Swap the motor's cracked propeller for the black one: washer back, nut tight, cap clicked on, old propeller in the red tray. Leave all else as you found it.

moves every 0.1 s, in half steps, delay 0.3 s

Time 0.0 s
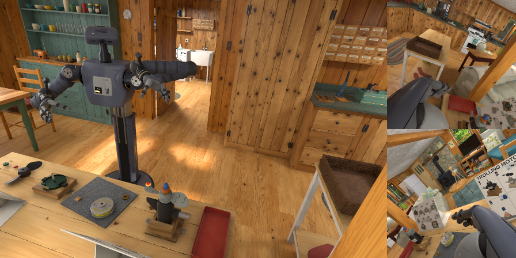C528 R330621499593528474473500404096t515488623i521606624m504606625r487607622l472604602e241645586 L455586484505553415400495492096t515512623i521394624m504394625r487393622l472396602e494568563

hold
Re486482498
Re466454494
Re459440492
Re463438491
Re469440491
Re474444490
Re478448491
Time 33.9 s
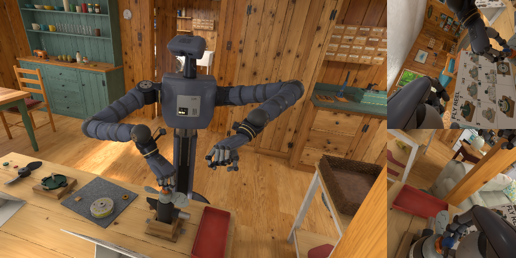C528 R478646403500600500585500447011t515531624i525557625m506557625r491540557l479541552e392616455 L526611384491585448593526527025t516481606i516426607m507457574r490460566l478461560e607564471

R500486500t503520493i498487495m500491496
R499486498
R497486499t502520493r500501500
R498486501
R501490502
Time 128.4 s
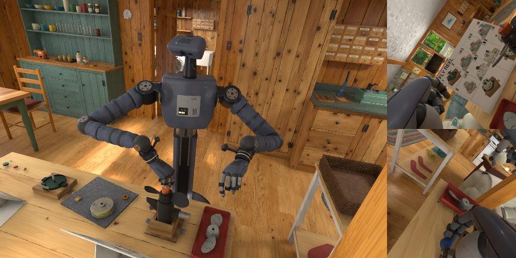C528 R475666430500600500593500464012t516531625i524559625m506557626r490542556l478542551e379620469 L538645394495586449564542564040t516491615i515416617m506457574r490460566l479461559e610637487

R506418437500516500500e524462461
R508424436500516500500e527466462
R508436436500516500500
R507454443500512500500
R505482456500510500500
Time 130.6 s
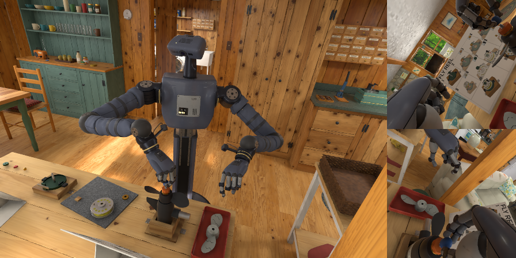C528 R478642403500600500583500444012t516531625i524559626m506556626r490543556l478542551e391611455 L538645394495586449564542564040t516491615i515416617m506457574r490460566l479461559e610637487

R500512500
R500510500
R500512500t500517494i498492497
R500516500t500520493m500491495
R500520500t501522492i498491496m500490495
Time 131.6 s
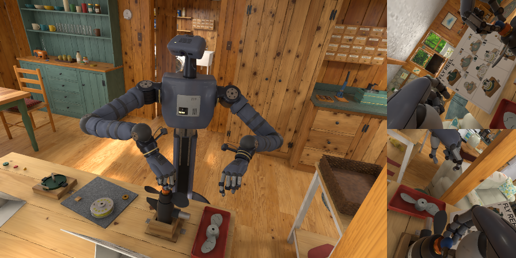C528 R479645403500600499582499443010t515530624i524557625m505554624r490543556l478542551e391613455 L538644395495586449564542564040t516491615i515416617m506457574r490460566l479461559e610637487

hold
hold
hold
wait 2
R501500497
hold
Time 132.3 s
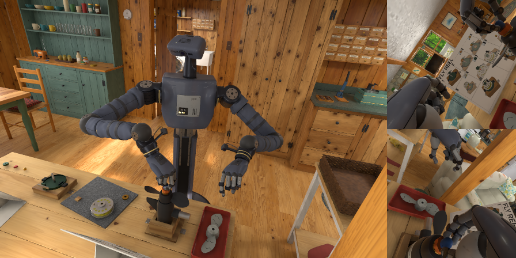C528 R479645403500600499582499443010t515530625i524558625m505554624r490543556l478542551e390613455 L538645394495586449564542564040t516491615i515416617m506457574r490460566l479461559e610637487

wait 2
Rt500516495i498494498m500494497
Rt500504499i500499499m500498499
Rt500499500i500501500m500501500
Rt500498500i500502500m500502500
Rt500497500i500504500m500504500
R500502500t500496499i500506500m500508500r500500501l500500501
Rt499488499i500514500m500517501r500497503l500499504
Rt500482499i500520500m501523501r500498506l500499503
Rt500478500i500524500m501527501r500500504l501498505
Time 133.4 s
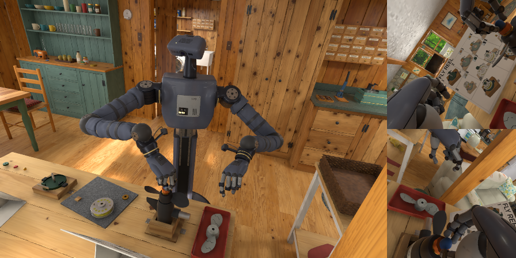C528 R479645402500600499582499443020t516526625i524562625m505559624r490543556l478542551e391613455 L538645394495586449564542564040t516491615i515416617m506457574r490460566l479461559e610637487

Rt500483500i500520500m501522500r500500503l500500503
Rr500500502l500500503
Rl500500502
Rr500500502
Rr500500502
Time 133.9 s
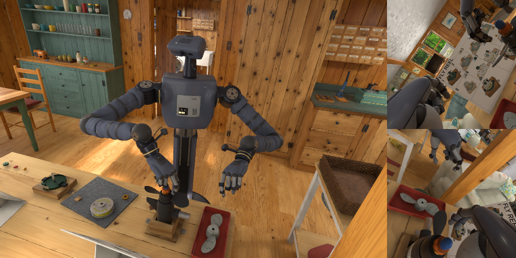C528 R479645402500600499582499443077t515501624i524592625m506593625r490541562l478540557e390613455 L538645394495586449564542564040t516491615i515416617m506457574r490460566l479461559e610637487

Rr500500502l501500501
hold
Ri499501500r500499501
Rl500499501
R500496500
R500490500
R500480500
R498464501498500501500
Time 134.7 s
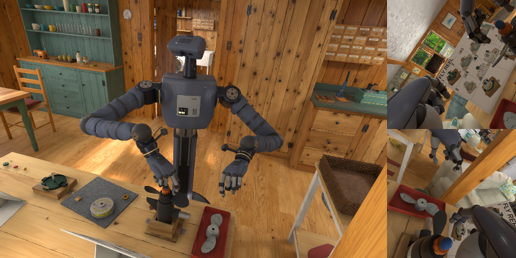C528 R479645402500600499582499443080t515499624i523594625m506594625r490540566l479539560e390612455 L538645394495586449564542564040t516491615i515416617m506457574r490460566l479461559e610637487

R494454501496500500500
R482452505488498500500
R466454510479496500500
R447462511474496499500
R434470514472496499500
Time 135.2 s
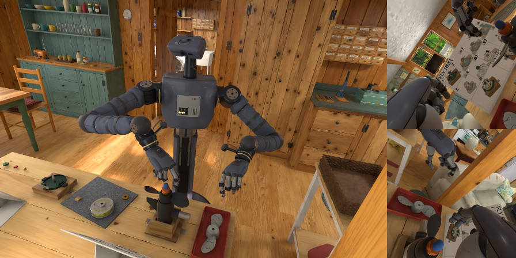C528 R477635403500600494583496444080t515499624i523594625m506594625r490540566l478539560e389609455 L538645394495586449564542564040t516491615i515416617m506457574r490460566l479461559e610637487

R429478517469494499500
R429482517469494499500
R430488514469496499500
R438490512474496499500
R455494509481496499500
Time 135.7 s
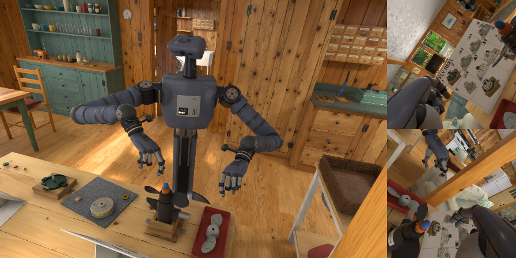C528 R459627405502594467585481451080t515499624i523594625m506594625r490540566l478539560e372606472 L538645394495586449564542564040t516491615i515416617m506457574r490460566l479461559e610637487

R471496505488498500500
hold
hold
hold
R500500500500500500500
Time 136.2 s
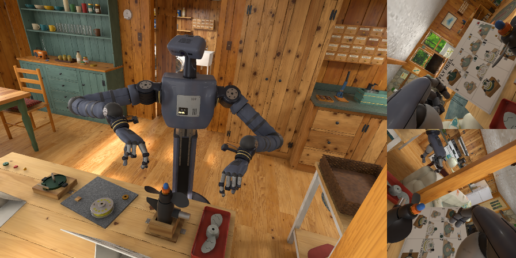C528 R448625407504588452586472457080t515499624i523594625m506594625r490540566l478539560e364604487 L538645394495586449564542564040t516491615i515416617m506457574r490460566l479461559e610637487

hold
hold
hold
hold
hold
hold
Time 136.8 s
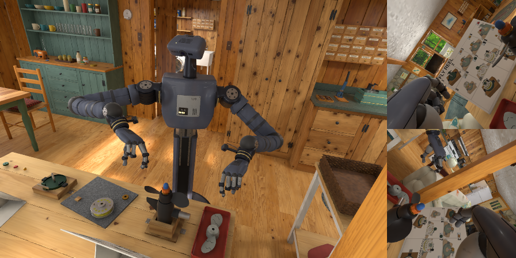C528 R449625407504588452586472457080t515499624i523594625m506594625r490540566l478539560e364604487 L538645394495586449564542564040t516491615i515416617m506457574r490460566l479461559e610637487

hold
hold
hold
hold
hold
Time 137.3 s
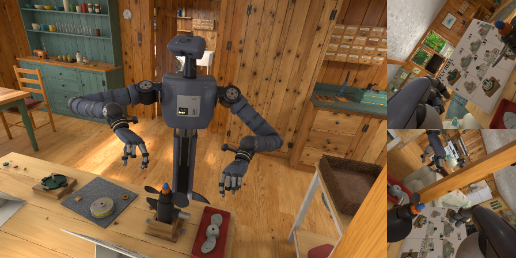C528 R449625407504588452586473457080t515499624i523594625m506594625r490540566l478539560e364604487 L538645394495586449564542564040t516491615i515416617m506457574r490460566l479461559e610637487

done
